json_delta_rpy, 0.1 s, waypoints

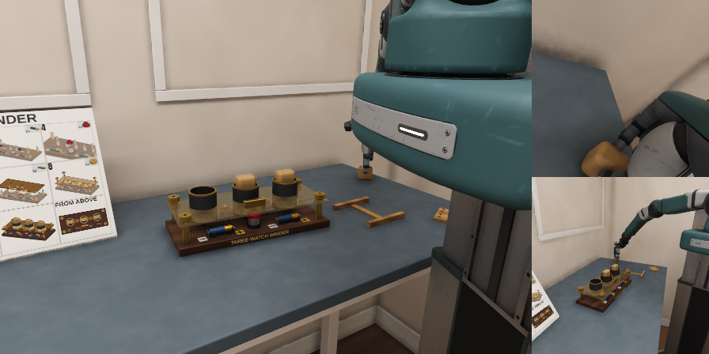R -166 -717 40, 5 -2 -100, -39 -92 0, 13, tips 16 26 124, 16 65 125, 6 44 71. Base. Camera 325 404 385, -14 -94 -31, -99 15 1

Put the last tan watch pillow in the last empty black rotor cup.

{"arm": {"position": {"x": -0.2, "y": 0.4, "z": -0.8}, "rotation": {"roll": -0.1, "pitch": -0.1, "yaw": -0.4}, "grip": 0.00, "thumb": {"thumb_x": 0.1, "thumb_y": 7.6, "thumb_z": -1.7}, "index": {"index_x": 0.0, "index_y": -6.8, "index_z": -1.9}, "middle": {"middle_x": 0.0, "middle_y": 0.0, "middle_z": -3.0}}, "base": {"forward": 0.1, "left": 0.0, "turn_left": 0.0}}
